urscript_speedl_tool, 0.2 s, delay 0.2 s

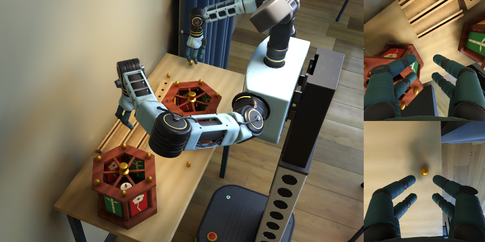R 91 1234 1575, 1 100 -1, 50 0 87, 27, tips 19 -22 131, 19 22 131, -19 22 131, -19 -22 131. L -140 1039 978, 0 100 0, 78 0 62, 28, tips 18 22 131, 19 -22 131, -19 -22 131, -19 22 131. Base. Camera 1285, 2 73 68, 100 -2 0

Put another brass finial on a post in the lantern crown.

speedl(in_tool([0.003, 0.001, -0.001, 0.00, 0.00, 0.00]), a=5) # right
rq_move(193) # right
set_thumb([0.000, 0.000, 0.000]) # right
set_index([0.000, 0.000, 0.000]) # right
set_middle([0.000, 0.000, 0.000]) # right
set_ring([0.000, 0.000, 0.000]) # right
speedl(in_tool([0.000, 0.000, 0.000, 0.00, 0.00, 0.00]), a=5) # left
rq_move(192) # left
set_thumb([0.000, 0.000, 0.000]) # left
set_index([0.000, 0.000, 0.000]) # left
set_middle([0.000, 0.000, 0.000]) # left
set_ring([0.000, 0.000, 0.000]) # left
set_base([0.000, 0.000, 0.00])
